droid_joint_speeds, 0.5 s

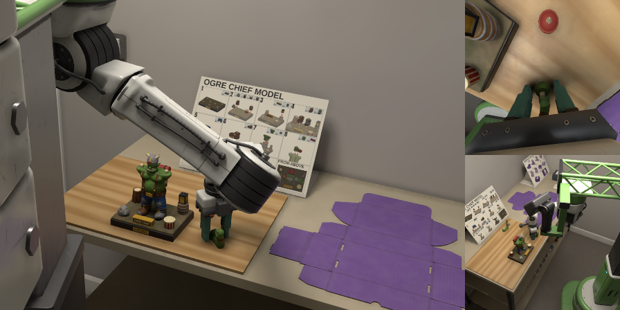R joints 113 63 -115 105 -124 76 -22, 549 -262 865, 0 0 -100, 42 -91 0, 43. Torso joints 572. Base. Camera -626 -253 1651, 90 -3 -43, 0 -100 7

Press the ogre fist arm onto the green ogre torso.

[0.00, 0.00, 0.00, 0.00, 0.00, 0.00, 0.00, 0.64, 0.000, 0.000, 0.000, 0.000]
